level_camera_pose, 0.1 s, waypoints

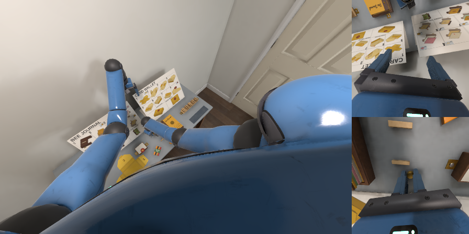R -195 937 336, 1 100 0, -50 1 -87, 18. L -300 614 476, 0 100 0, -93 0 -37, 94. Base. Camera 951, 0 89 46, 100 0 0
R451734334501600500450501413018 L425654369500600500407500463094 B500500500

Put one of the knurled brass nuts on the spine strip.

R451734334500600500450500413000
